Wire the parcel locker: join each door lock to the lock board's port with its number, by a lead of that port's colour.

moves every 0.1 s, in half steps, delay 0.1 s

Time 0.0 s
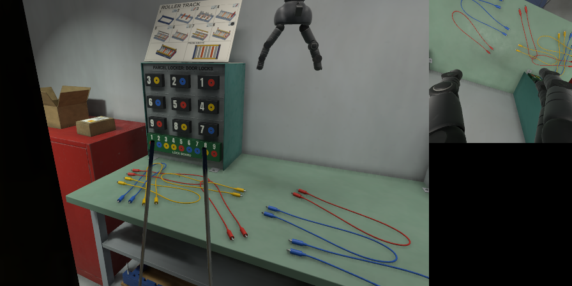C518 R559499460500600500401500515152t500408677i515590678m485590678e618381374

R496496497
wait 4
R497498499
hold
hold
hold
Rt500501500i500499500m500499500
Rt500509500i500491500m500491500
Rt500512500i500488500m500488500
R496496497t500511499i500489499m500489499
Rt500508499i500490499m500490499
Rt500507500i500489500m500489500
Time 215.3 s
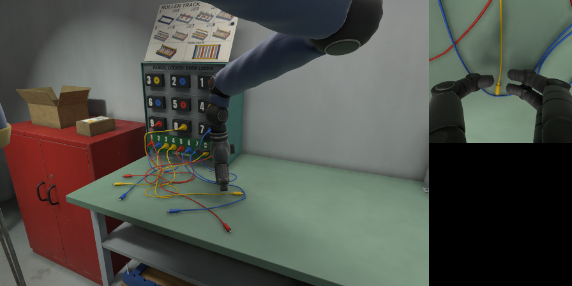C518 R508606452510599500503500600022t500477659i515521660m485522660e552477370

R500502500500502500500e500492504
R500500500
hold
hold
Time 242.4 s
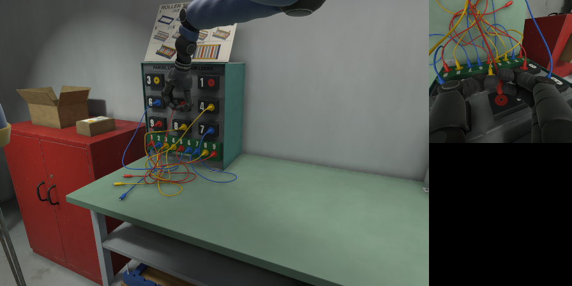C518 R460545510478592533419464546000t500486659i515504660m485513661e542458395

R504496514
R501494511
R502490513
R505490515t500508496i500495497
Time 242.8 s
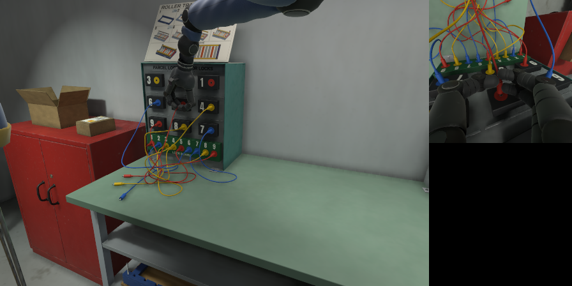C518 R461544513478592533419464546000t500486659i515504660m485513661e541458396

R508492521t500509495i500494497m500491495
R508494521t500510494i500493496m500490494
R507494519t500511494i500492496m500489494
R504496514t500513493i500491495m500488494
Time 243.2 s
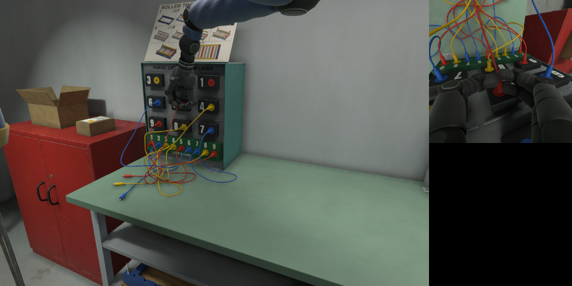C518 R462544515478592533419464546000t500485659i515503660m485513661e540458397

Rt500514492m500487493
hold
hold
hold
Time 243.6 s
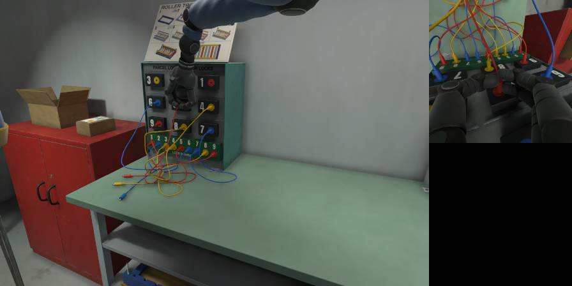C518 R462544515478592533419464546000t500485659i515503660m485513662e540458397

hold
hold
R503496505t500513492i500492495m500488493
R500496500t500506495i500501497m500495495
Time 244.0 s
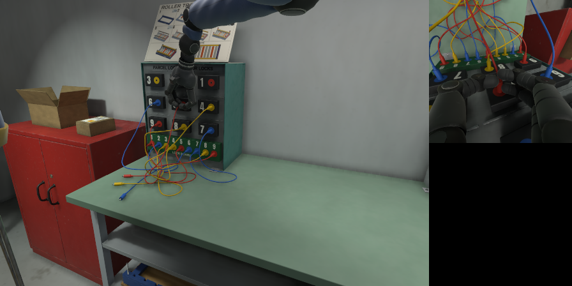C518 R462544515478592533419464546000t500485659i515503660m485513662e540458397

R500498500t500496499i500512500m500504498
Rt500492501i500517501m500508499
Rt500491502i500517502m500509500
R496494495t500493501i500510501m500506500
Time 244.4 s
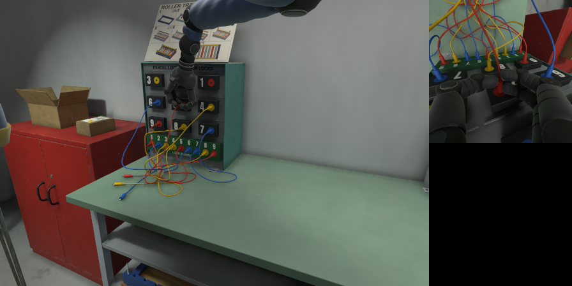C518 R463544515478591534419463546013t500481659i515515660m485518660e540458397

R491486482499500498500t500498499i500504500
R485478465t500500499e512488483
R467476440499498498500i500499500e515488480
R445480422499494498500e516492477
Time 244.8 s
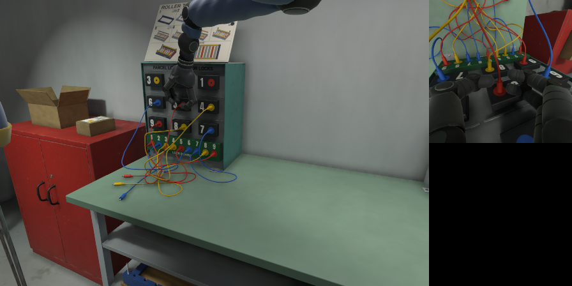C518 R461541510479592534419464546022t500477658i515522660m485522660e542456394

R419490414500478491500e503496496
R401500418502462486500e487492519
R388514427501444479500e469488546
R385520440501432475500
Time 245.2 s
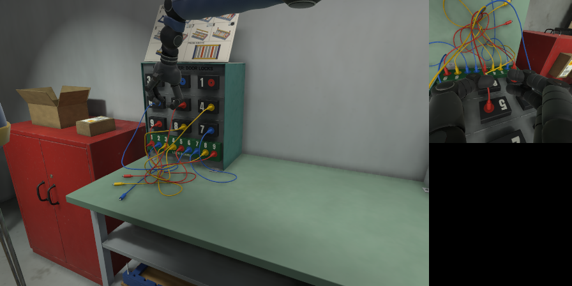C518 R444540493479593531409470528022t500477658i515521660m485522660e540453397

R381528450501422473500
R381534459500418476500
R376544468500416476500
R381552477500418478500
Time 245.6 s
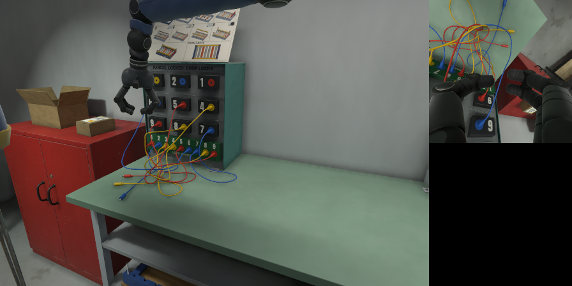C518 R420547483482596521404488473022t500477658i515521660m485522660e525452415

R382558485499416480500
R387568492499416483500e395508583
R397578502498418487500
R407588509499418489500
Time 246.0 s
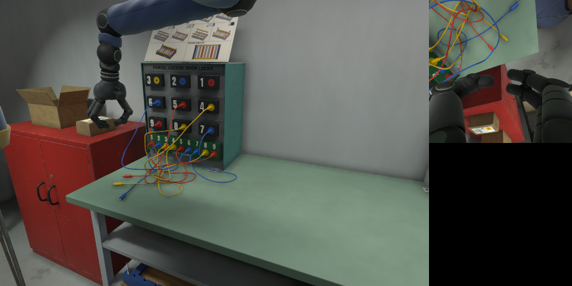C518 R396561480486598511436499423022t500477658i515521660m485522660e502454433

R427602515498422490500
R451610519498430492500
R492616521498446496500e457554516
R527614520500464500500e490554498
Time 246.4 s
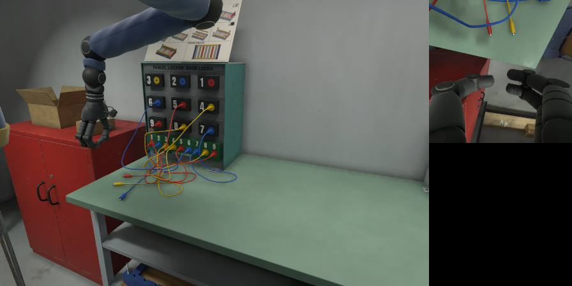C518 R383583483489599502485500401022t500477658i515521660m485522660e485464442

R562596515502482499500e523544483
R580576506502492499500e543536473
R580548502e552522469
R568530499
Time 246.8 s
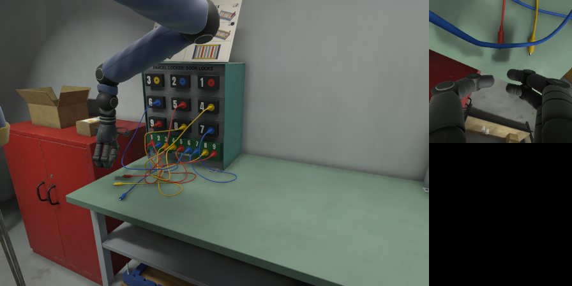C518 R396603486490599500498500400022t500477658i515521660m485522660e491471437

R546516498
R524506500
R509500500
hold
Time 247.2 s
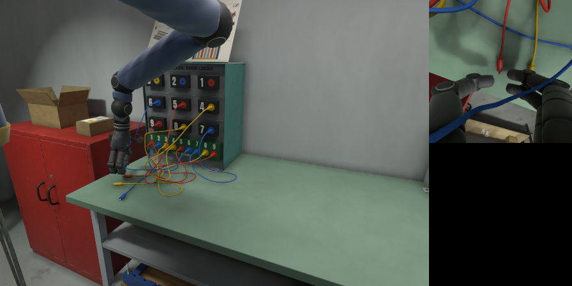C518 R405606486489599500498500400022t500477658i515521660m485522660e496472435

hold
R504498500
R513500498
R521502499
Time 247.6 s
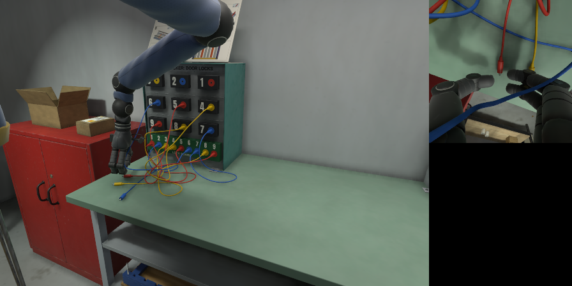C518 R406606486490599500498500400022t500477658i515521660m485522660e497472434

R528506498500502500500
R530512499
R526520499t500504500i500496500m500496500
R517524499t500505500i500495500m500495500
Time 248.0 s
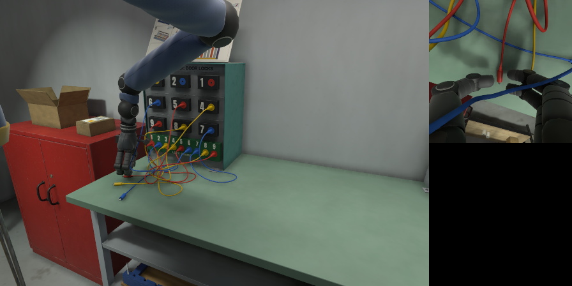C518 R412608486489599500497500400022t500477658i515521660m485522660e501473432

R510524498i500495500
R504516498t500503500i500495500m500495500
R502508499t500503500i500495500m500495500
R500502500t500503500i500495500m500495500
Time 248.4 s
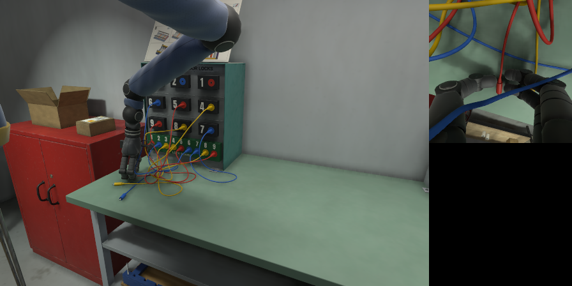C518 R415613486489599500497500400011t500482659i515515660m485516660e501476431

Rt500504500i500495500m500495500
Rt500504500i500495500m500495500
Rt500504500i500495500m500495500
Rt500499500i500495500m500501500
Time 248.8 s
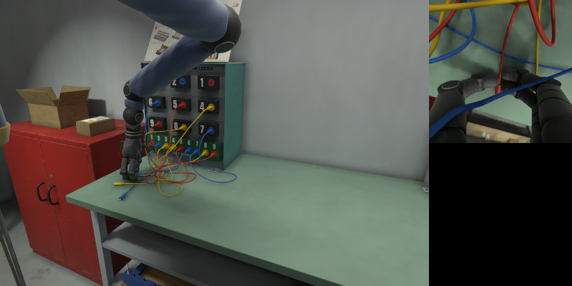C518 R415613486490599500497500400002t500486659i515510661m485511660e501476431

Ri500494499m500501499
R497498499t500503498i500498498m500497498
Rt500505498i500498498
Rt500505498m500496499
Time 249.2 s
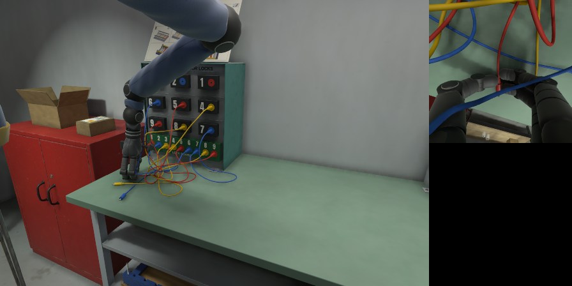C518 R415613486490599500497500400001t500485659i515507660m485511660e501476431

Rm500496499
R497496499
R488494499t500505497i500497498m500495498
R475490499
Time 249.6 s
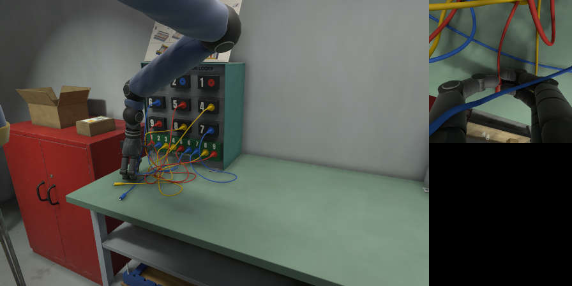C518 R415613486489599500497500400000t500486659i515507660m485511660e501475431

R453482500
R436472500t500506496i500496497m500494497e465492523
R422454495e460482528
R422436490t500507496i500495497m500493497e464474526
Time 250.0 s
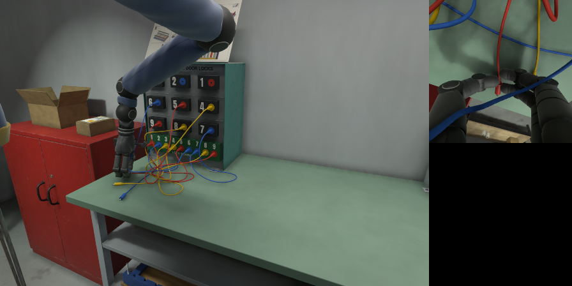C518 R404609486489599501497500400000t500486659i515507660m485511660e494473435

R437414484500504500500e480458518
R461394479500512500500t500508495i500495497e502444508
R491384476501526502500t500509495i500495497m500492496e534446488
R518384472500538504500e554448474
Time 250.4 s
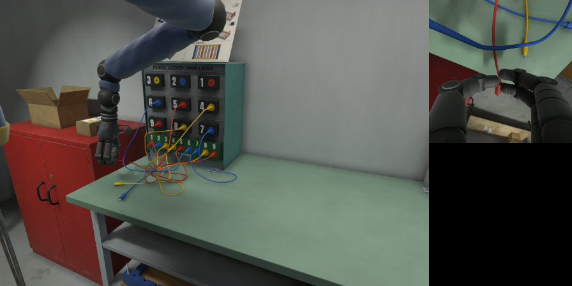C518 R393590482489599502491501400000t500486659i515506659m485511661e494463437

R541388474498548505500
R554394474499556507500t500510494i500494497m500490495
R566400475497560508500
R575408476498560510500t500511493i500494496
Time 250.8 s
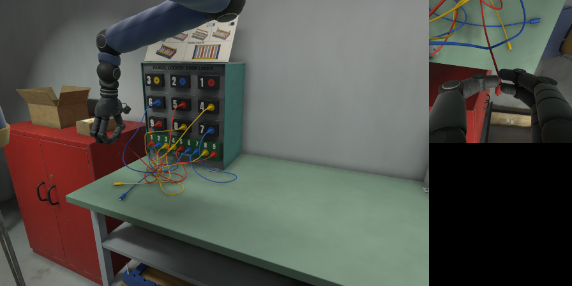C518 R403567477486599507456500410000t500487659i515505659m485511661e511453427

R584412480498562510500
R587416483496560511500t500512492i500493495m500488494
R590422484496558511500e585466413
R594426488497560512500e583466405
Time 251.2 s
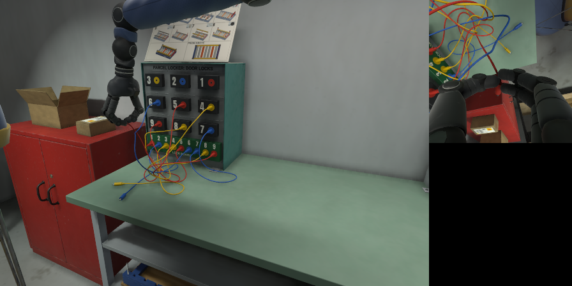C518 R420549473483598513422494438000t500487659i515504659m485511661e530447410

R598430491495560513500
R599436493495558513500
R601438498495558513500
R603444502494558516500
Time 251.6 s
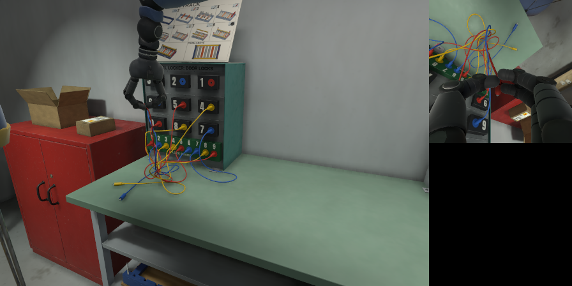C518 R442535472480596519404484477000t500487659i515504659m485511661e545442389

R604448508494556516500
R606452514494556516500e547492409
R606456523494552516500
R604462532496546515500
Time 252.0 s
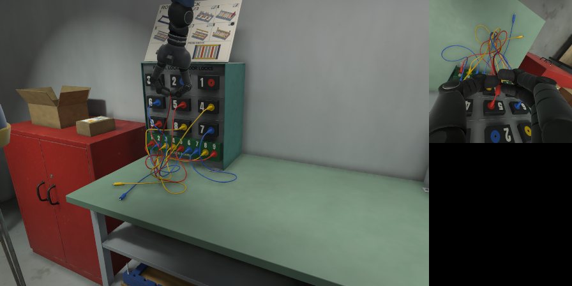C518 R465524475477594524406472518000t500487659i515504659m485511661e555441372

R595470546497536512500
R583480554497524508500t500512493i500494496m500489494
R562486555499512503500m500488494
R542492551500506500500t500511493m500489494e493492517
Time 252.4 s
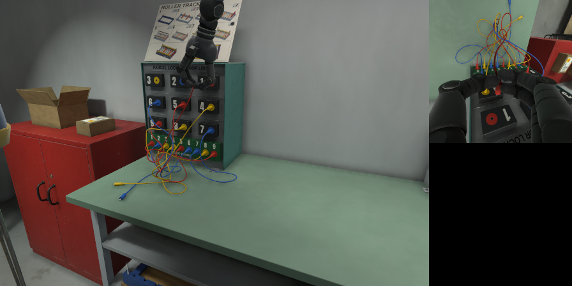C518 R485519485474593527415465540000t500487659i515504659m485511661e556441368

R520496537t500512492i500493496m500488494e494496516
R508496523t500509494i500496497m500490495e496498511
Rt500508495i500497498m500491496e498506505
R498496501t500507497i500498499m500493497
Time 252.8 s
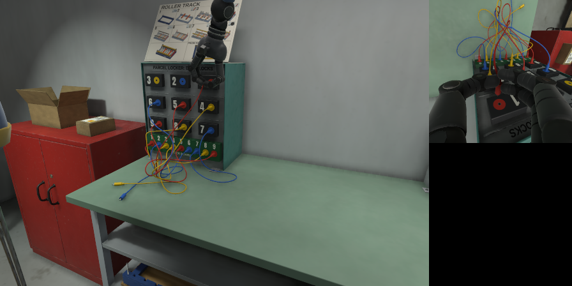C518 R489519492475593527416465541000t500487659i515504659m485511661e555440371

Rt500507496
Ri500497498
hold
hold
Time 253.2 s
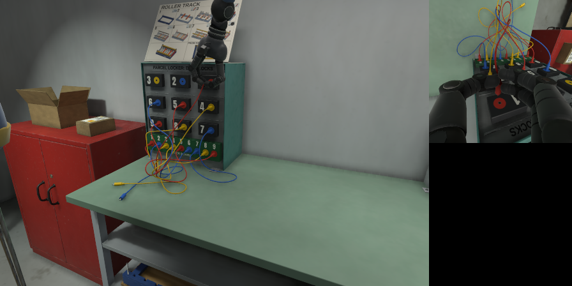C518 R490519492475593527416465541000t500487660i515505660m485511661e555440371

hold
R496496500
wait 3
R500496504502496499500
R502494513503492496500
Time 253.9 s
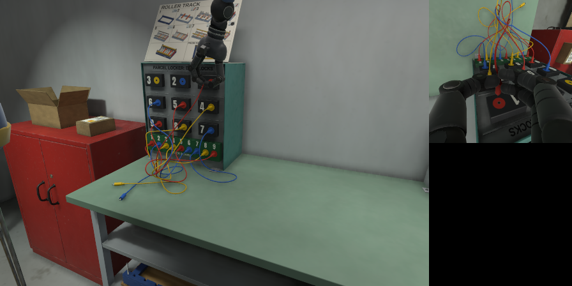C518 R489519492475593527416465541000t500487660i515505660m485511661e555440371

R505494520503492496500
R506494522501492497500
R504494518
R502496513
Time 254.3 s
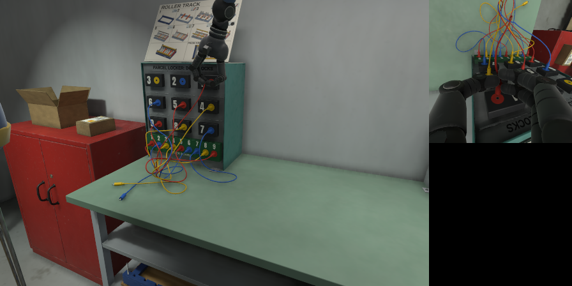C518 R491518497475593527413466535000t500487660i515505660m485511661e553440374

R502498510502500499500
R503498512m500492496
R506496517t500509495i500495497m500491496
R507494523t500510494i500494496m500490495
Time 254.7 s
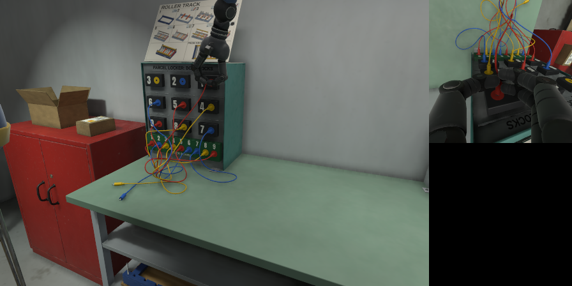C518 R492518498475593527413466535000t500487659i515505660m485511661e553440376

R507494523t500511493m500489494
R505496520t500512492i500493495m500488493
Rt500513492i500492495m500487493
hold
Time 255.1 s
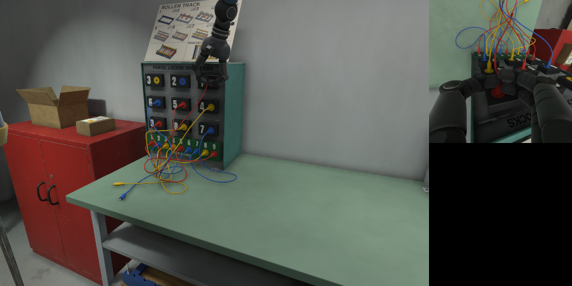C518 R493518500475593527413466535000t500487659i515504660m485511661e552440377

R505494520
hold
hold
R504494518
R501496511t500510493i500495496m500489494e502492495
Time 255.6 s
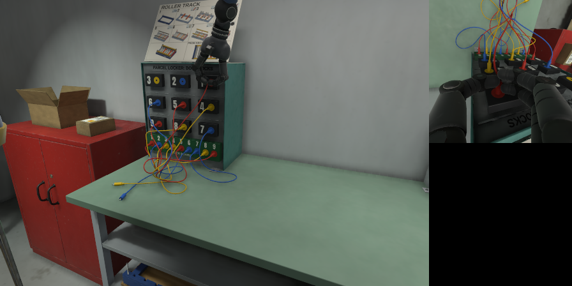C518 R493518500475593527413466535000t500487659i515504660m485511661e552440377

R499498503t500502497i500505499m500498497
R498498501t500492500i500515500m500507499
Rt500490501i500517501m500510499
Rt500488502i500515502m500511501
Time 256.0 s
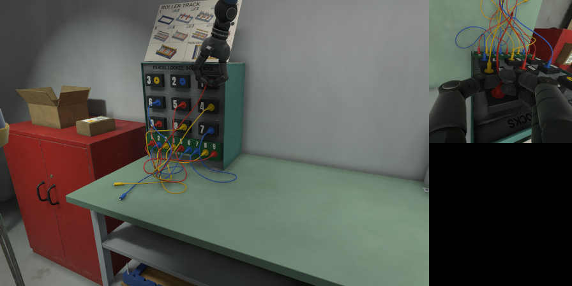C518 R492519500475593527413466535005t500486657i515512659m485514659e552439376

R499492498t500489502i500507501m500506501
R493488481t500496500i500502500m500502500
R484482466t500501499
R463492446499496498500
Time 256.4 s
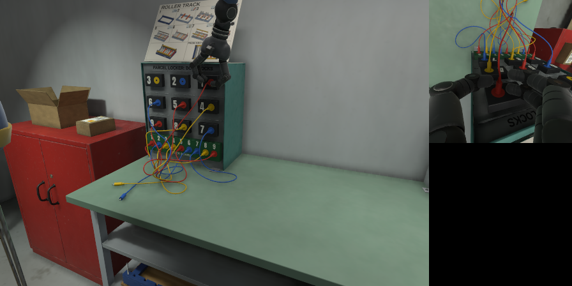C518 R492518498475593528413466535025t500475659i515522660m485522660e554438373

R441512433501492497500
R421538436503478492500
R412558445503462488500e498520510
R408572455503446483500e487518533
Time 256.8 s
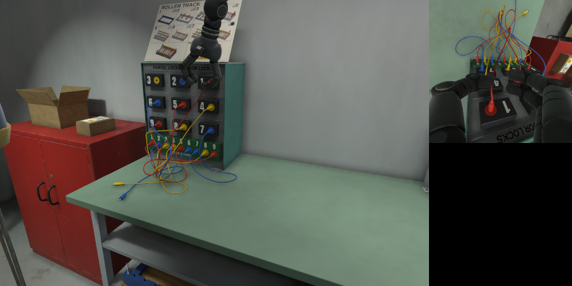C518 R480522485476593527408470524022t500477658i515522660m485521660e555442372

R409578463504436480500e483520543
R409582468506430480500e477524553
R410584470506426480500e469524561
R413584475504428480500e465528570
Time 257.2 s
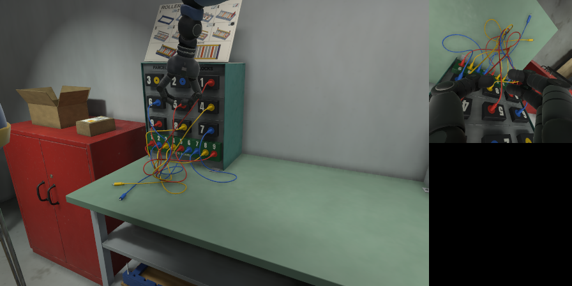C518 R461540477479596519404484478022t500477658i515522660m485521660e549445383

R412588478503426483500e458532575
R414584483504426485500e452528576
R414594483502424486500
R416588487503424488500
